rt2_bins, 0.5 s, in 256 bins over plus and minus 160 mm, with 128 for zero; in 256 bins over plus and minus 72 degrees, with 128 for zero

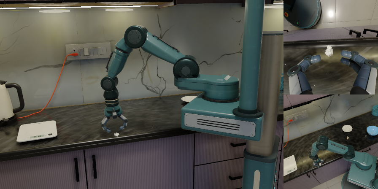R 505 94 881, -4 -4 -100, 72 69 -5, 42, tips 0 -29 108, 10 28 109, -10 28 109. Camera -176 1020 1349, 48 -84 -25, -87 -49 -3

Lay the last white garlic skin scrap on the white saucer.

0 127 128 129 128 128 221 153 128 128 128 128 128 128 128 128 128
